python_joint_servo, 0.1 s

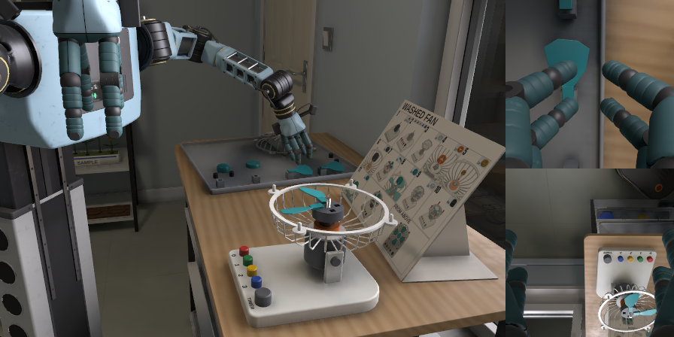R joints -15 111 45 121 -57 102 101, 342 -290 371, 0 0 -100, -57 82 0, 112, tips 19 -66 131, 19 66 131, -19 66 131, -19 -66 131. L joints 103 101 -123 118 -122 63 -24, 394 491 83, 29 23 -93, 63 -78 0, 19, tips 18 17 131, 19 -18 131, -19 -18 131, -19 18 131. Torso joints 735. Base. Camera 673 -687 483, -32 88 -34, 94 34 1
right.servo_j([-0.260, 1.935, 0.791, 2.113, -0.990, 1.789, 1.762])
right.gripper.move(0.112)
right.move_thumb(0.019, -0.066, 0.131)
right.move_index(0.019, 0.066, 0.131)
right.move_middle(-0.019, 0.066, 0.131)
right.move_ring(-0.019, -0.066, 0.131)
left.servo_j([1.791, 1.759, -2.141, 2.055, -2.136, 1.098, -0.418])
left.gripper.move(0.019)
left.move_thumb(0.018, 0.017, 0.131)
left.move_index(0.019, -0.018, 0.131)
left.move_middle(-0.019, -0.018, 0.131)
left.move_ring(-0.019, 0.018, 0.131)
torso.move(0.735)
base.move(0.000, 0.000, 0.000)

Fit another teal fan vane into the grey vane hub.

right.servo_j([-0.260, 1.936, 0.790, 2.112, -0.991, 1.788, 1.761])
left.servo_j([1.755, 1.780, -2.163, 1.980, -2.134, 1.009, -0.476])
left.move_thumb(0.018, 0.018, 0.131)
left.move_middle(-0.019, -0.017, 0.131)
